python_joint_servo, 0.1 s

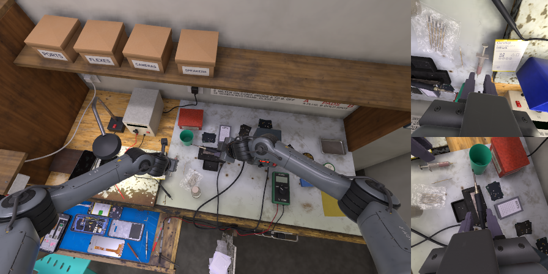R joints 36 32 -67 82 -38 -31 34, 517 -98 920, 35 32 -88, 90 -39 21, 32. L joints 50 29 -94 77 -35 -33 -80, 498 123 873, 32 -12 -94, 35 94 0, 22. Torso joints 639. Base. Head -6 66. Camera 219 -6 1749, 41 -4 -91, -10 -99 0
right.servo_j([0.633, 0.560, -1.162, 1.433, -0.656, -0.544, 0.594])
right.gripper.move(0.032)
left.servo_j([0.881, 0.505, -1.639, 1.347, -0.614, -0.574, -1.403])
left.gripper.move(0.022)
torso.move(0.639)
base.move(0.000, 0.000, 0.000)
head.move(-0.101, 1.151)

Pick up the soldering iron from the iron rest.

left.servo_j([0.857, 0.435, -1.659, 1.208, -0.553, -0.521, -1.453])
head.move(-0.098, 1.149)
